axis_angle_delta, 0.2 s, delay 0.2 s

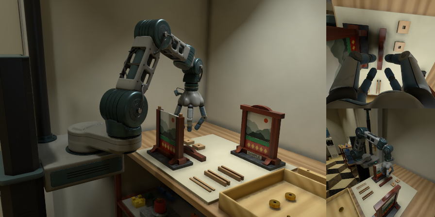R 508 -7 143, -1 0 -100, 77 -64 -1, 39, tips 0 -29 157, 29 0 158, 0 29 157, -29 0 158. Camera -208 -904 482, 53 82 -22, 84 -54 1

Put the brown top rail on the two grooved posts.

position: 0.1 0.0 -0.9; rotation: -0.05 -0.09 -1.00 5.0; gripper: 3.9; thumb: 0.0 0.0 -0.1; index: 0.0 0.0 0.0; middle: 0.0 0.0 0.0; ring: 0.0 0.0 0.0
